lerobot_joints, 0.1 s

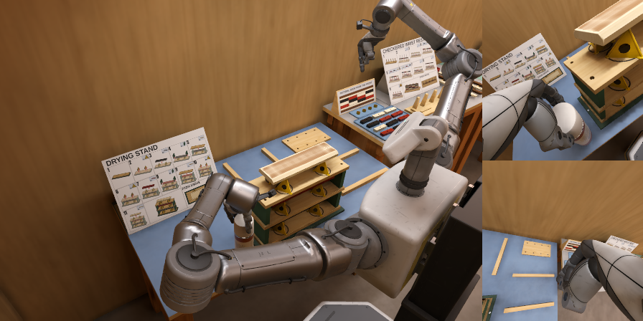R joints 127 97 -89 89 -84 111 -125, 471 -446 503, -20 18 -96, 72 -64 -26, 0, tips 22 47 87, 19 52 134, 7 47 81, -11 44 71. L joints 92 94 -89 134 -96 50 -129, 431 227 198, -15 -10 -98, -95 30 11, 57, tips 13 -15 134, 26 -87 135, 7 -89 136, -12 -80 131. Torso joints 593. Base. Camera -141 785 1085, 57 -54 -62, -70 -72 -1
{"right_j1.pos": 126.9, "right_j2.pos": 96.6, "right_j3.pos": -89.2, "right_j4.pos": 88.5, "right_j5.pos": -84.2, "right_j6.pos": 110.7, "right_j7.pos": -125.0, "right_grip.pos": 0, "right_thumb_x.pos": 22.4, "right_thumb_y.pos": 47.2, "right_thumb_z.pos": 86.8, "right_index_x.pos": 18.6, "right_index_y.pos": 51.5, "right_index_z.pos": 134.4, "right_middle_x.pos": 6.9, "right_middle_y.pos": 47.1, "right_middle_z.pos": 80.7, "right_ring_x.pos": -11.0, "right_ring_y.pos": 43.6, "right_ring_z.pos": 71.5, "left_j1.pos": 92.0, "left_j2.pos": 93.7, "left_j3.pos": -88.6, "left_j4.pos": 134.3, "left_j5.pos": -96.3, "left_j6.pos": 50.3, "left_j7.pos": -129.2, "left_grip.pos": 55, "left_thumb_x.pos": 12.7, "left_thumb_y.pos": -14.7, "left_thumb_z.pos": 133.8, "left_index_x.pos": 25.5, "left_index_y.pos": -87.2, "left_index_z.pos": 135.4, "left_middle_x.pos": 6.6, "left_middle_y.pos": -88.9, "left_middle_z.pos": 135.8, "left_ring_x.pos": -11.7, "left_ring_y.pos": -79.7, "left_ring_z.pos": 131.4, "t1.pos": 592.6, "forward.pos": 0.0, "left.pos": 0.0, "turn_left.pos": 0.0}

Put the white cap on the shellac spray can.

{"right_j1.pos": 126.9, "right_j2.pos": 96.7, "right_j3.pos": -89.2, "right_j4.pos": 88.6, "right_j5.pos": -84.2, "right_j6.pos": 110.7, "right_j7.pos": -125.0, "right_grip.pos": 0, "right_thumb_x.pos": 22.5, "right_thumb_y.pos": 47.7, "right_thumb_z.pos": 87.5, "right_index_x.pos": 18.2, "right_index_y.pos": 51.4, "right_index_z.pos": 134.8, "right_middle_x.pos": 6.9, "right_middle_y.pos": 47.1, "right_middle_z.pos": 80.6, "right_ring_x.pos": -11.0, "right_ring_y.pos": 43.6, "right_ring_z.pos": 71.4, "left_j1.pos": 92.0, "left_j2.pos": 93.8, "left_j3.pos": -88.6, "left_j4.pos": 134.3, "left_j5.pos": -96.1, "left_j6.pos": 50.4, "left_j7.pos": -129.3, "left_grip.pos": 41, "left_thumb_x.pos": 15.6, "left_thumb_y.pos": -51.0, "left_thumb_z.pos": 124.7, "left_index_x.pos": 23.1, "left_index_y.pos": -65.8, "left_index_z.pos": 131.2, "left_middle_x.pos": 6.5, "left_middle_y.pos": -74.5, "left_middle_z.pos": 133.1, "left_ring_x.pos": -11.5, "left_ring_y.pos": -78.6, "left_ring_z.pos": 131.3, "t1.pos": 592.8, "forward.pos": 0.0, "left.pos": 0.0, "turn_left.pos": 0.0}
